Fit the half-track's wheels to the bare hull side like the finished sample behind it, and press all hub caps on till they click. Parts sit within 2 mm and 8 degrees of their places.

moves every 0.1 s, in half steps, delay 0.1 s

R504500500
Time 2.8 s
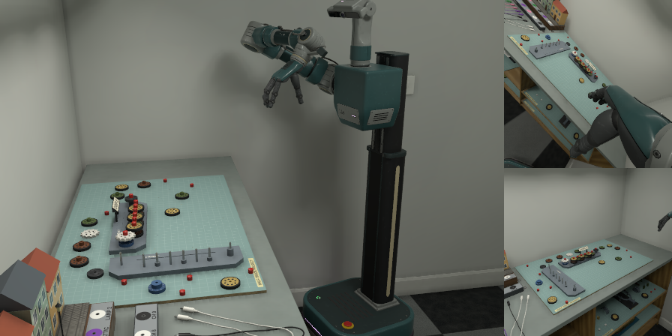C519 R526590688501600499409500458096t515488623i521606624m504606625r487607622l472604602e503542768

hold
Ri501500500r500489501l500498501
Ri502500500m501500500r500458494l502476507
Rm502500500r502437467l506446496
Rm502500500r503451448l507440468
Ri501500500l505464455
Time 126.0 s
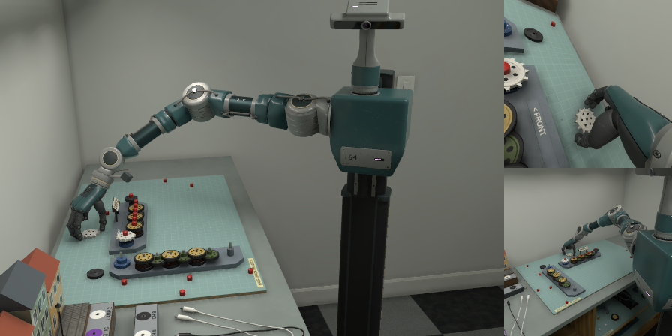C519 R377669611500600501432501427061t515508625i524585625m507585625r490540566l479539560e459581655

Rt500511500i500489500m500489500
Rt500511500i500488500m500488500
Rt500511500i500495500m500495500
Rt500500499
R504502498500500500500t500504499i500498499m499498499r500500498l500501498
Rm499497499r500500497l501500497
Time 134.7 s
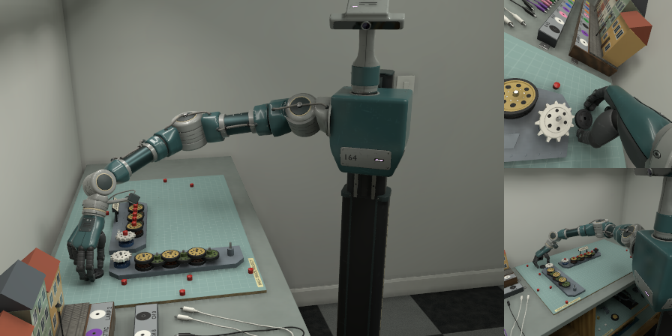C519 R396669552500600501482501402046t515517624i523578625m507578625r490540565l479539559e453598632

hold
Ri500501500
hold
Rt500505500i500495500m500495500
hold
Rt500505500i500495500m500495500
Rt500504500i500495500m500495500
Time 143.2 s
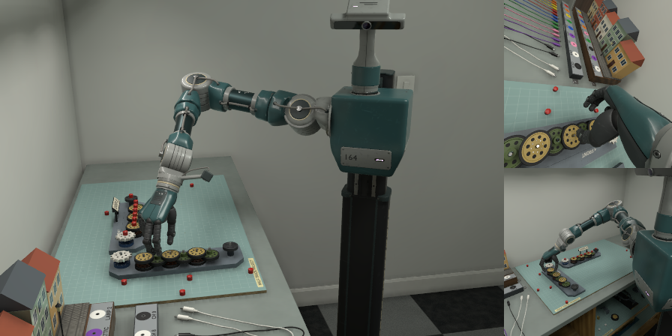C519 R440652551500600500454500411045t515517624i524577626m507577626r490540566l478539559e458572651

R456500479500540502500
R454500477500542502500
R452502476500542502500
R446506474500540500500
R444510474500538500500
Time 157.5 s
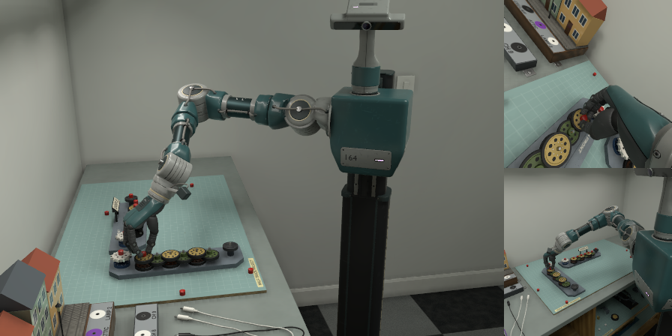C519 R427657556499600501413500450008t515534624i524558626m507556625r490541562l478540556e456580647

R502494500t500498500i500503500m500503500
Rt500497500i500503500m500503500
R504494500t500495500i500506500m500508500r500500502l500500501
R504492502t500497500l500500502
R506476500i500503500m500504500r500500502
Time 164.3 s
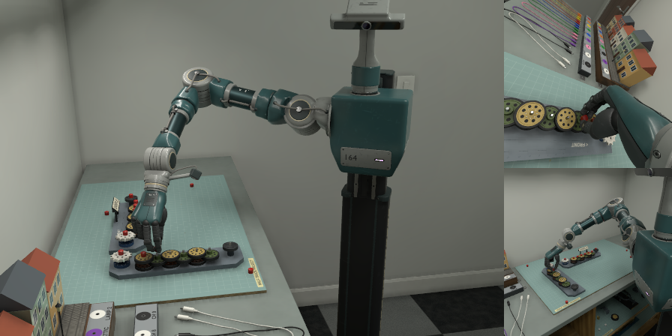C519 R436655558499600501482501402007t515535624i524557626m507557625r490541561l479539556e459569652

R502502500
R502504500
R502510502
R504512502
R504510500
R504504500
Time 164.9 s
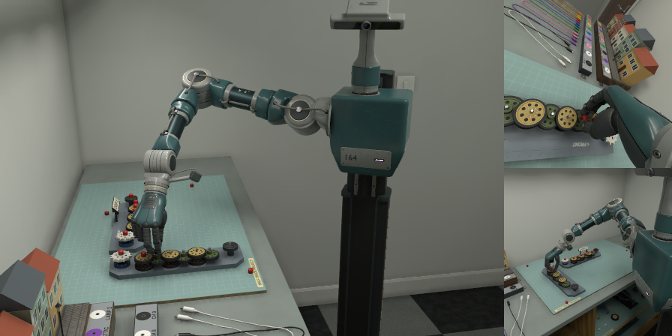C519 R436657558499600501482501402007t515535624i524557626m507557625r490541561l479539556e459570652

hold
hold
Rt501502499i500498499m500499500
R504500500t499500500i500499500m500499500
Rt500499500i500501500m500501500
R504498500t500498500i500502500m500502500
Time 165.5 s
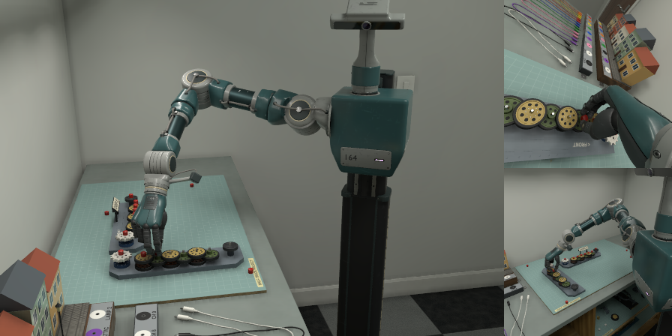C519 R436657558499600501482501402008t515534624i524557626m507558625r490541561l479539556e459570651

R502496502t500498500i500503500m500503500
R502494502t500497500i500503500m500503500
Rt500495500i500508500m500506500r500500502l500500501
R504492500t501497500i500506500l500500502
R508476499500498500500
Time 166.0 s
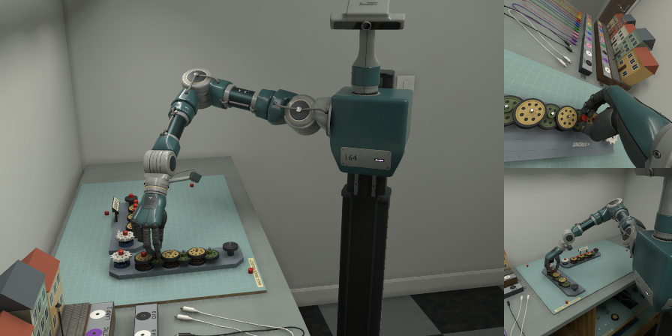C519 R436657558499600501482501402017t514530624i524562626m507562625r490541562l479539556e459570651

R514460499500496500500r500500502l500500502
R532464498500490500500
R552478496500482500500r500500502
R570494495500472500500
R576500494500466500500
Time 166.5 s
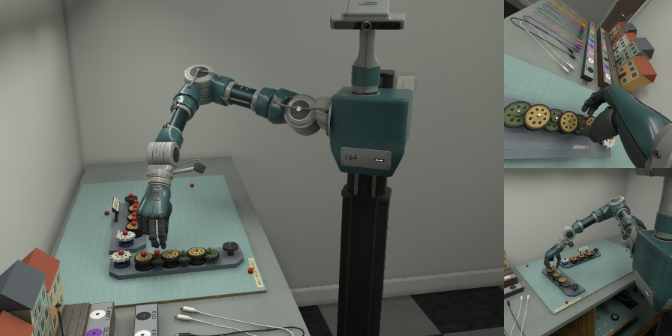C519 R441650557499600501489501401022t515529624i524566626m507565625r490541565l478539559e460567653

R576502496500464500500
R574502494500462500500
R570502495500462500500
R570502495500462498500
R566502495500462498500
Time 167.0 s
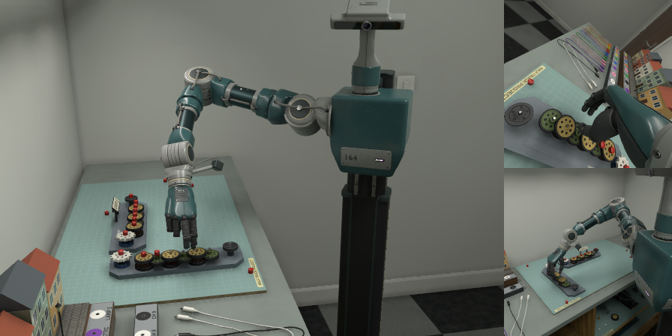C519 R459651556499600501520501402022t515529624i524566626m507565625r490541566l478539559e460569653

R566504495500462500500
R566508495500462500500
R568512495500462500500
R570518495500462500500
R574522494500462500500
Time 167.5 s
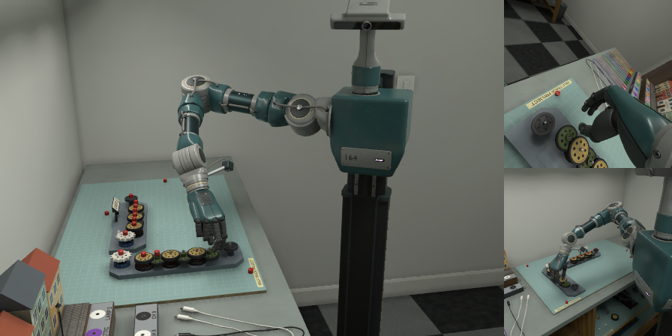C519 R474653555499600501550501414022t515529624i524566626m507565625r490541566l478539559e458575650

R578526494500464498500
R580530494500466498500
R568530495500472500500
R552528498500480500500
R530518500
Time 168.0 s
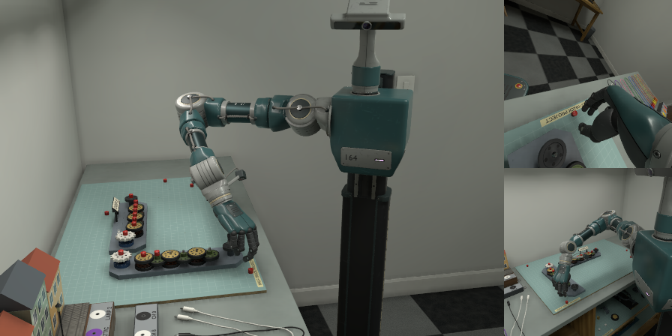C519 R492660553499600500574501432022t515529624i524566626m507565625r490541566l478539559e455587643

hold
hold
hold
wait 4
R502504502
R502512502
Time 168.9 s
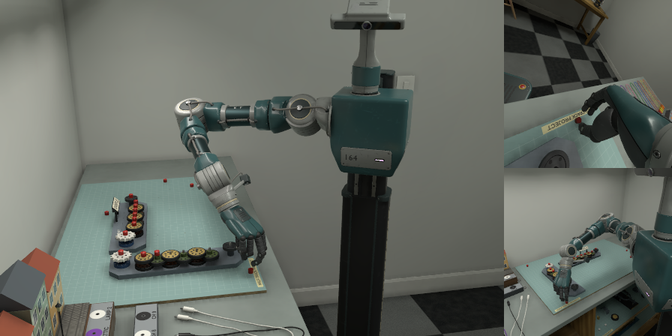C519 R496662553500600501576501435022t515529624i524566626m507565625r490541566l478539559e454590641

R502524502
R502532502
R502528502
R502520502
hold
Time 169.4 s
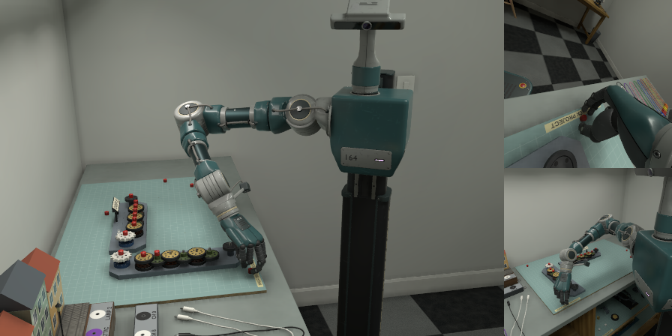C519 R495668554500600501576500435022t515529624i524566626m507565625r490541566l478539559e454592640

hold
hold
Rt500503500i499495499m500497500
Rt500505500i499493499m500495500
Rt500505500i500494500m500495500
Rt500505500i500495500m500495500
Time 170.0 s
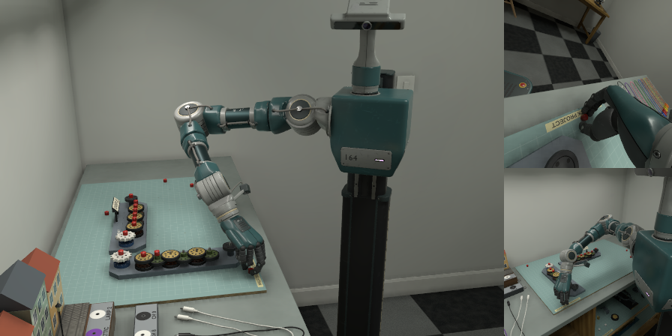C519 R495669554500600501576501435014t515532624i523560625m507562625r490541566l478539559e454593640

Rt500504500i500495500m500495500
Rt500505500i500494500m500495500
Rt500502500i500499500m500499500
Rt500505498i499499499m500499499r500500499l501500499
Rr500500498l501500498
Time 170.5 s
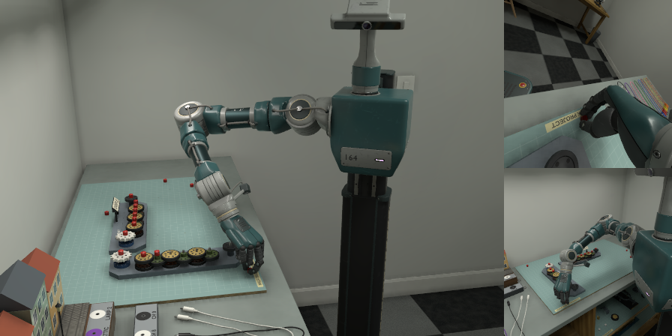C519 R495669554500600500576500435008t515534625i524557626m507558626r490541566l478539559e454593640

Ri499498499r500500497
Rl500500498
hold
hold
R502476500
R496452500500502502500
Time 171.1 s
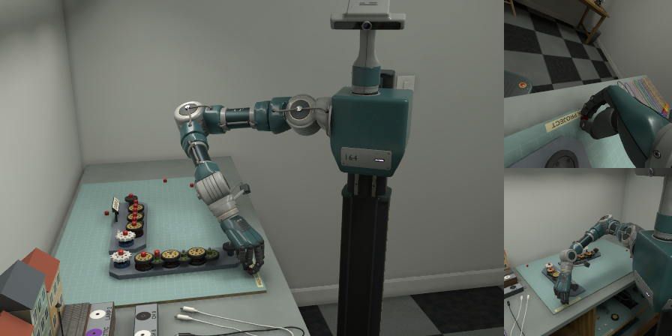C519 R495669554500600501576501435007t515535624i523557626m507558625r491540563l479540556e454593640

R476442504500512502500t501503499r499501499
R456450507500522500500
R440462508500530500500
R436470509500534500500
R438476509500538500500
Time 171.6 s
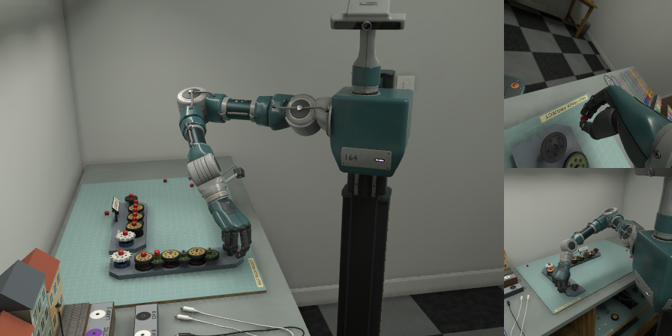C519 R486657555499600501565501424008t516535624i523557626m507558625r490541562l479540556e455583646

R442478508500538500500
R446482508500538500500
R448484506500538502500e514470523
R450488506500538502500
R450490506498536500500
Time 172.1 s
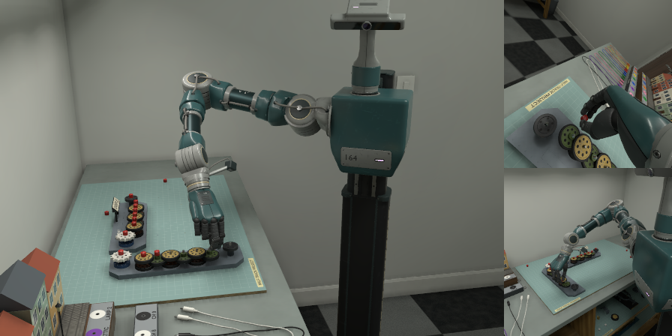C519 R471652556499600501537501407008t516535624i523557626m507558625r490541562l479540556e459572652

R448494508500536500500
R446496508500538502500
R446498506500538502500
R444498508500538500500
R438500509500536500500
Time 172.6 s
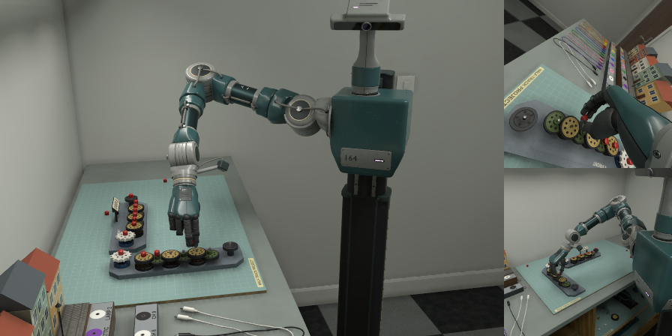C519 R458651558499600501506501400008t516535624i523557626m507558625r490541562l479540556e461566654

R436504509500534502500
R448514506500526502500
R464522505500518500500
R482516501
R496506500t499503499
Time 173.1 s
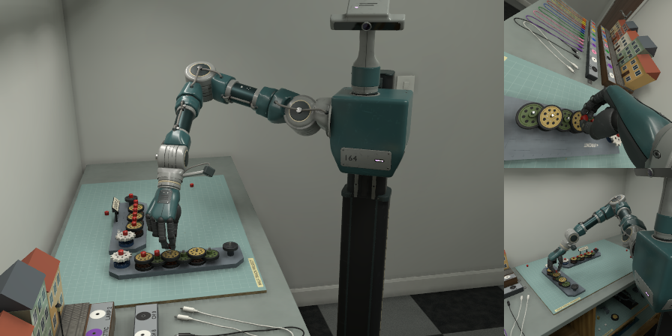C519 R444654560500600501483501401008t516535624i523557626m507558625r490541562l479540556e461565654

R504500500
hold
hold
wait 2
R506498502
hold
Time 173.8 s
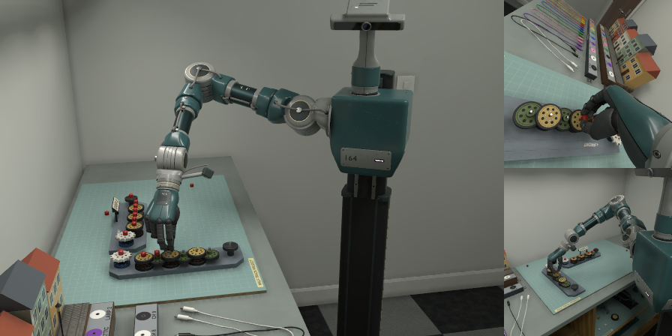C519 R444655559500600501483501401008t515535624i523557626m507558625r490541562l479540556e461566653

hold
hold
R502502500
R502506500
R504512500
R504514500t501504500i500498499m499498499
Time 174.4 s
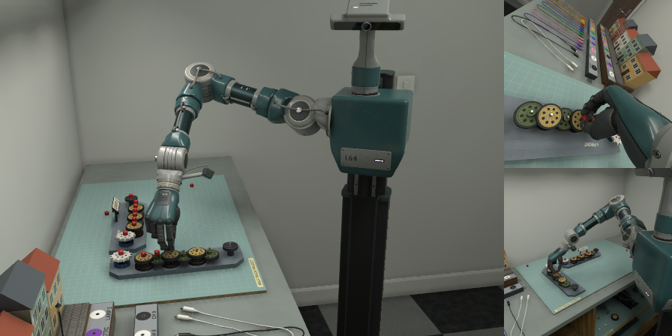C519 R444655560500600501483501401008t515535624i523557626m507558625r490541562l479540556e461566653

R504510500
hold
hold
hold
Rt500502500i500499500m500499500
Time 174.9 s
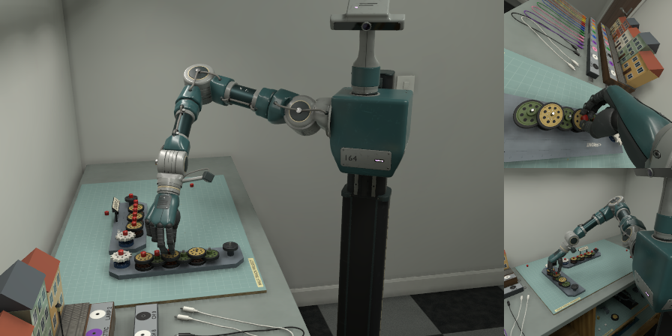C519 R444657559500600501483501401007t515535625i524557625m506558625r490541562l479540556e460567653

R504500500t500499500i500499500m501500500
Ri500501500m500501500
R504498500t500498500i500502500m500502500
Rt500498500i500503500m499503500
R502494500t500497500i500503500m500503500
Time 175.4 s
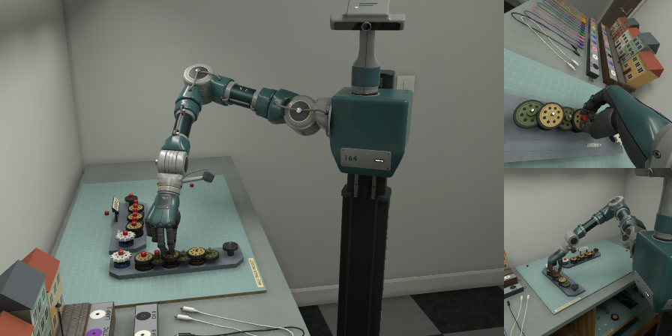C519 R444657559500600501483501401010t515533625i524558626m506559625r490541562l479540556e460567653

Rt500495500i500506500m500506500r500500502l500500502
R502492500t500496499r500499503
R500478500m500503500
R494462494500502500500r500500502l500500501
R471464484500508500500r500500501
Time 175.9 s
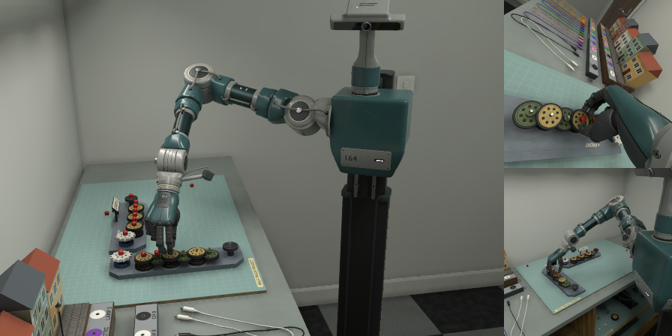C519 R444655559500600501483501401022t515528624i524565626m506565625r490540564l478539558e461566653

R446478472500514500500r500500501l501500501
R419492460500520500500
R404498453500526500500
R398506451500530502500
R398510451500532502500
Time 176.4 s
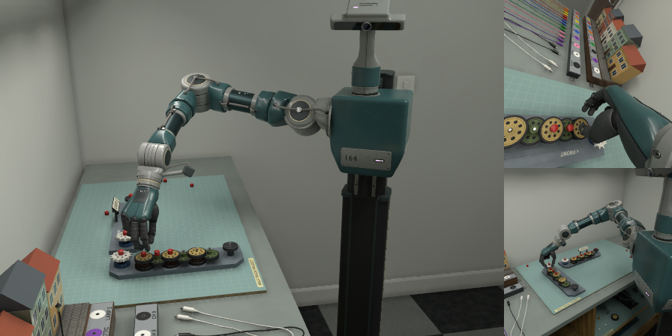C519 R428651552500600501470501405022t515528624i524565626m506565625r490540566l479539559e457575649

R400518451500534502500
R400522451500534502500
R398524451500534502500e493586412
R398522453498532502500
R402522453500530504500
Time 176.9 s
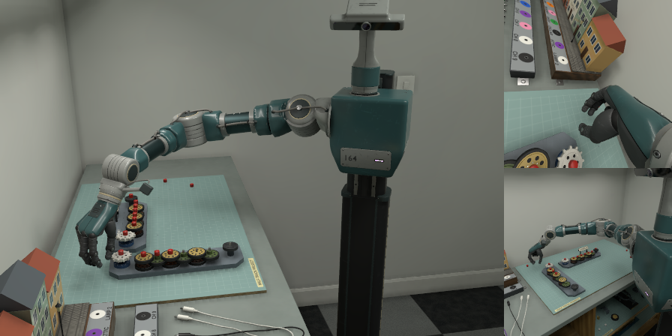C519 R402655540501600501444501417022t515528624i524565626m506565625r490540566l479539559e453599633

R409524457500526504500
R427522463500518504500
R448520476500512504500
R473510490
R492502499
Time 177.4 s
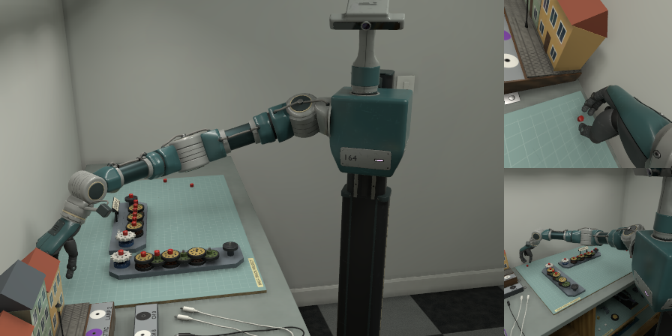C519 R382662530501600501430501429022t515528624i524565626m506565625r490540566l479539559e455608607

hold
hold
hold
R504504502
R506512504
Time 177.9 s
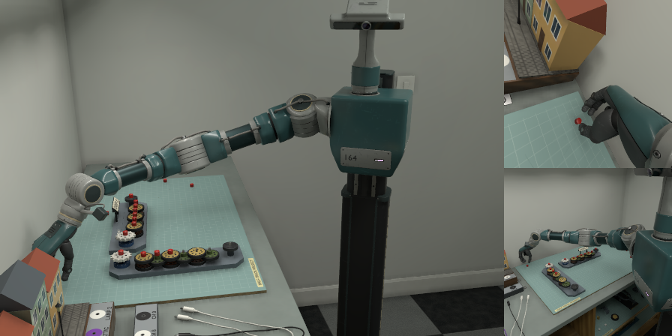C519 R380662530499600502429501430022t515528624i524565626m506565625r490540566l479539559e455608606

R506522506
R504528504
R504526502
R504518502
R504506502
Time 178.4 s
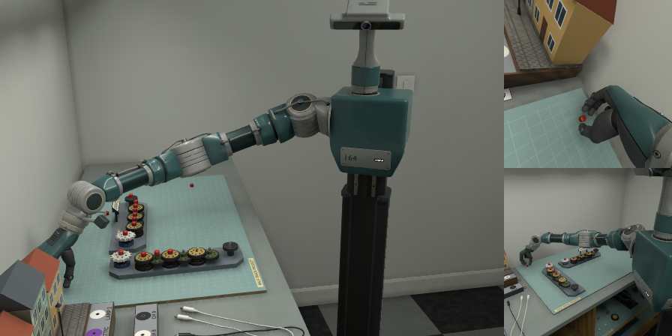C519 R381668530499600502429501430022t515528624i524565626m506565625r490540566l479539559e456610605

hold
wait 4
R504496504
hold
R504496504
hold
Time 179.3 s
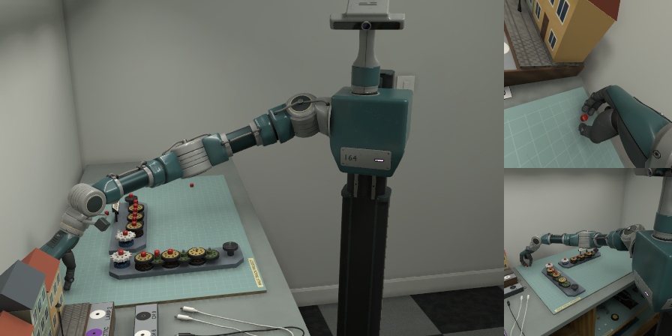C519 R381669531499600502429501430022t515528624i524565626m506565625r490540566l479539559e456611605

hold
Rt500505500i500494500m500495500
hold
Ri500494500m500495500
Rt500504500i500494500m500495500
Rt500504500i500494500m500495500
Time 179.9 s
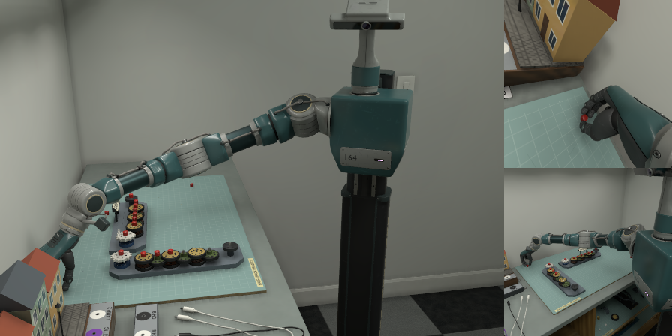C519 R381669531499600502429501430012t515533624i524558626m506560625r490540566l479539559e456611605

Rt500504500i500493500m500495500
Rt500499500i499499499m500495500
Rt501504499i499496498m500498499
Rt501506498r500500498l500500498
Rm500500499r500500497
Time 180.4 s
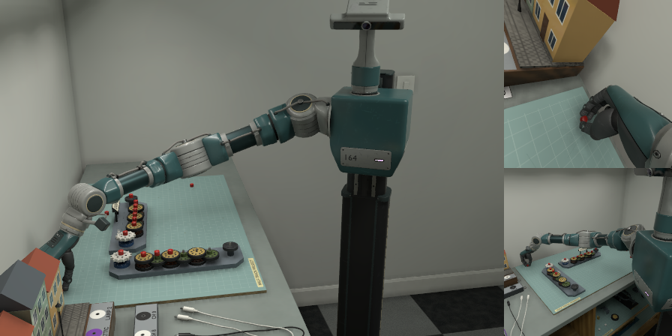C519 R381669531499600502429501430007t515533625i524554626m506555626r490540566l479539559e456611605

Rt501505499r500500497l500500498
Rl500500498
hold
hold
R508472501
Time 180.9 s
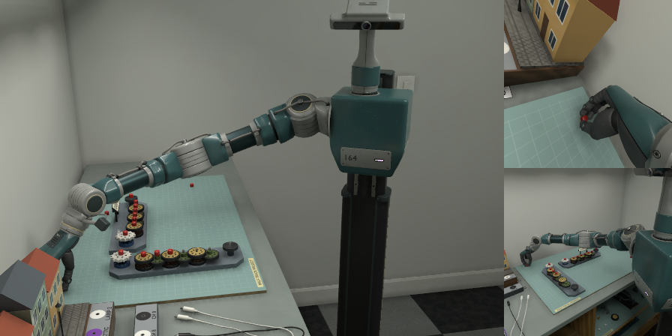C519 R381669531499600502429501430006t515534625i525554626m506556626r490540562l478540556e456611605

R514448505500498500500
R537440517498494500500
R564452529500490500500
R589464541500486500500
R604470546500480498500
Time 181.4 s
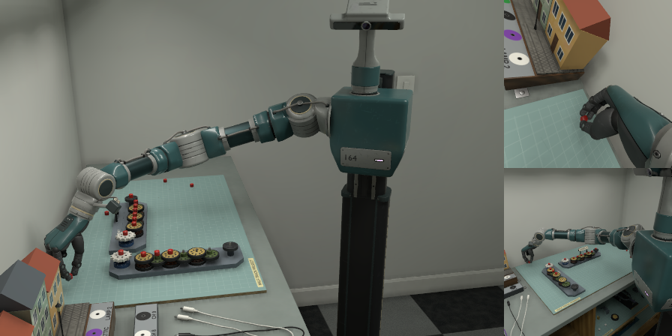C519 R389659534498600501432500426006t515534625i525554626m506556626r490540562l478540556e454607616

R612474548500476498500
R614474548500474498500
R614474548500474498500
R614476550500474498500
R614482550500472498500
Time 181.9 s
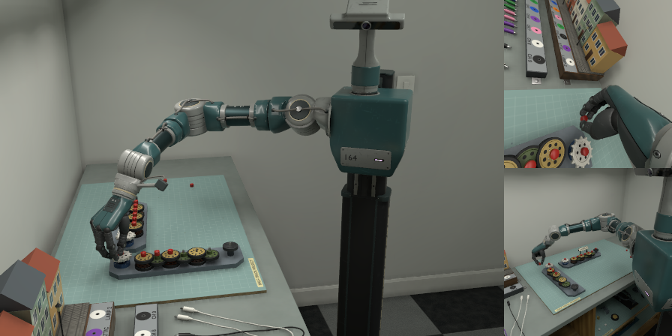C519 R416652545498600501449500414006t515534625i525554626m506556626r490540562l478539556e454589641

R614488550500472498500e523410544
R614494550500474498500
R612498548500478498500
R601500543500482498500
R585504534500486498500
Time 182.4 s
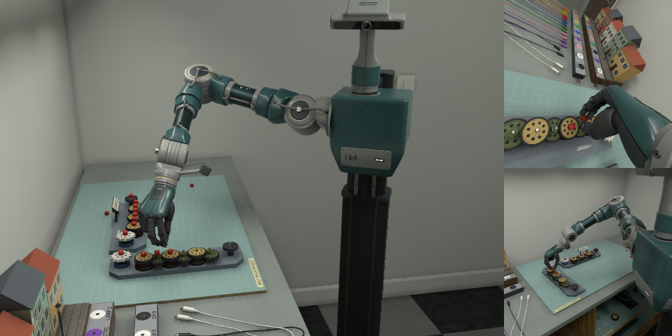C519 R443650557499600501469500405006t515534625i525554626m506556626r490540562l478539556e460567653

R556516522500490498500
R531530512
R512526505
hold
hold
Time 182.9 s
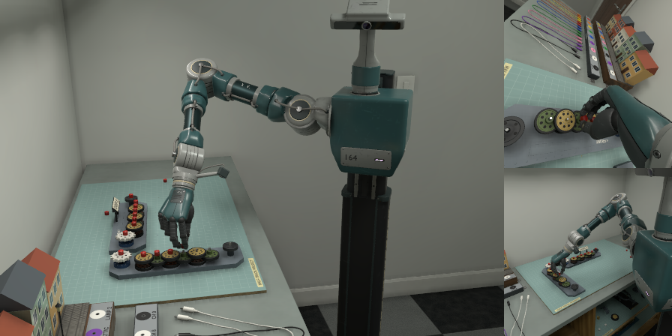C519 R453654561500600500474500403006t515534625i525554626m506556626r490540562l478539556e462563655

hold
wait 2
R502502498
hold
R502500500
R502498502500500502500
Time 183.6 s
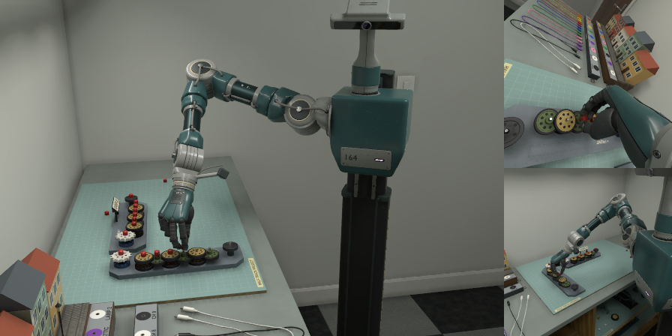C519 R453655561500600500474500403006t515534625i525554626m506556626r490540562l478539556e462563655

hold
hold
R502502500
R502506502
R502512502
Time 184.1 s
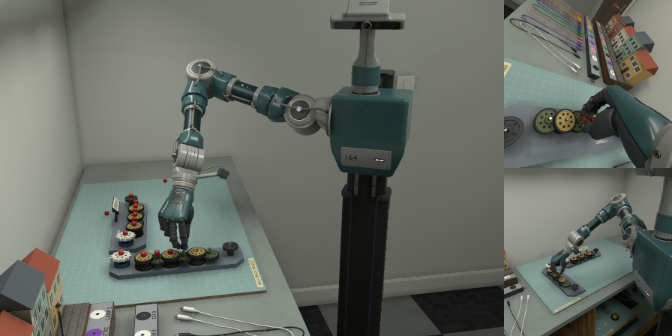C519 R452655561499600501474500403006t515534625i525554626m506556626r490540562l478539556e462563655

R504514502
hold
hold
hold
R502500500t500503499i499498500r500501499
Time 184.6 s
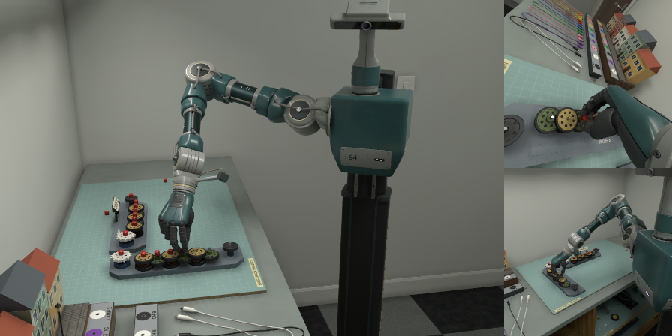C519 R453657561499600501474500403006t515534625i525554626m506556626r490540562l478539556e461565654

R502502500t500501500i500499500m500499500r500500499
Rt500499500i500500499m500501500r500500501
R504498502t500499500i500501499m500502500r500500501
R504496502t500498500i500502500m500502500
R502494502t500498500i500503500m500503500
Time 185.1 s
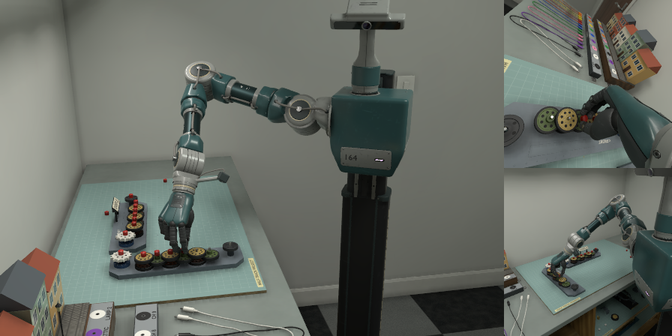C519 R452657561499600501474500403009t515532625i525556625m506558626r490541563l478539556e461565654

R502494500t500495500i500507500m500506500l500500501
R502492502i499509500m500507500r500500502l500500502
R500480506t501498500
R493464515i499503500r500500502l500500502
R473462536500504500500r500500502
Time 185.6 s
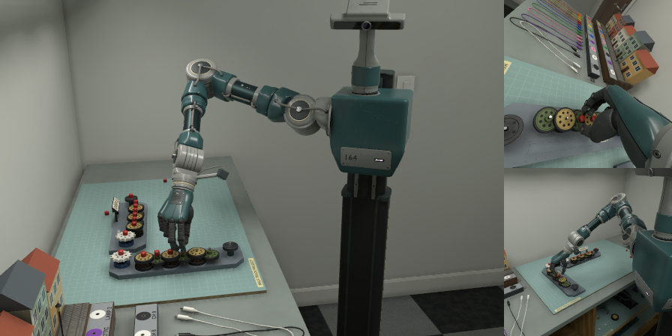C519 R452654562499600501474500403022t515528625i524565626m506565626r490541564l478539558e462563655

R452474562500508500500l501500501
R436486581500510500500l501500501e536446521
R426490590500512500500e535480541
R425494594500512500500
R427496594500512500500
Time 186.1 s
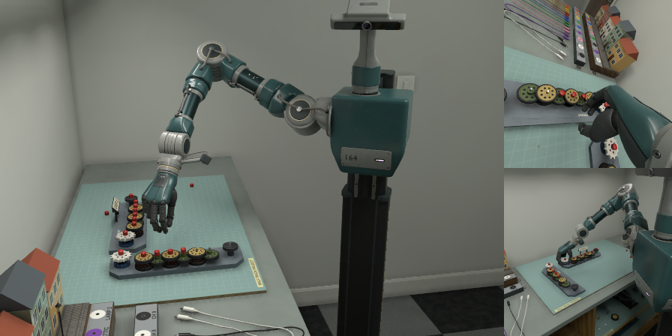C519 R437649579499600501467501406022t515528625i524565626m506566626r490541566l479539559e470551660

R429496592500514500500
R429494592500514500500
R427494592502514500500
R425494592502514500500
R425494592502516500500
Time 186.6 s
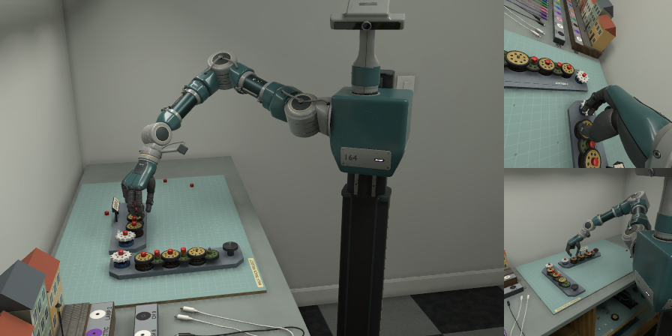C519 R418648602500600501456501410022t515528625i524565626m506566626r490541566l479539559e478560675

R427494592500516500500
R425494592500516502500
R424496590500516502500
R424498590502514500500e488530495
R424498590502512500500e477532486
